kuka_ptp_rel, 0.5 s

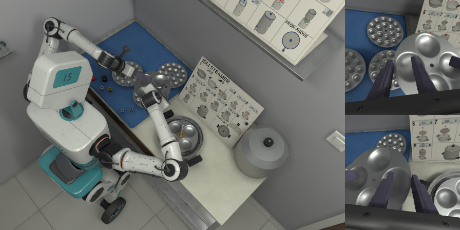R joints 150 63 -117 129 -81 68 78, 445 -204 1088, 60 20 -78, -10 -94 -32, 39. L joints 124 19 -92 109 -92 70 96, 463 -55 1086, 55 -31 -78, -9 -94 32, 39. Torso joints 290. Base. Camera -201 -678 2394, 40 25 -88, 62 -78 6

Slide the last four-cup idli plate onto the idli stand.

R: GRIP(37.9)
L: GRIP(38.0)
SET_base({forward 0.0, left 0.0, turn_left -3.78})
